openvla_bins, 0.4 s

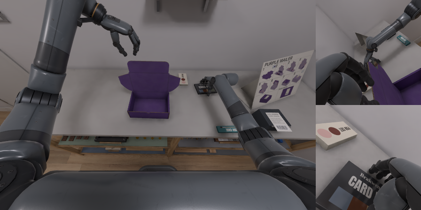R 369 -132 817, -4 52 85, -10 -85 51, 96, tips 17 -20 118, 30 114 119, 6 115 120, -19 114 117. L -125 -234 464, 13 55 82, -99 16 6, 26, tips 17 -25 123, 25 -68 124, 6 -68 125, -15 -69 121. Base. Head 0 55. Camera 1407, 0 -57 -82

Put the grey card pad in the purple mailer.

128 128 128 128 128 128 232 128 128 128 126 112 132 128 111 129 129 111 131 128 128 128 128 128 128 71 128 128 128 128 128 128 128 128 128 128 128 128 128 128 128 128 128
